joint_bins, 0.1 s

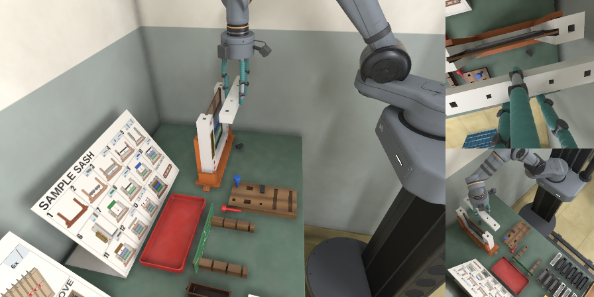R joints 40 -28 30 90 -19 70 -57, 562 -185 1048, 0 0 -100, 43 -90 -1, 57. Torso joints 823. Base. Camera 478 600 1468, 14 -76 -64, -99 -15 -3

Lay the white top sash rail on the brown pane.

120 136 139 103 121 146 121 95 128 128 128 128
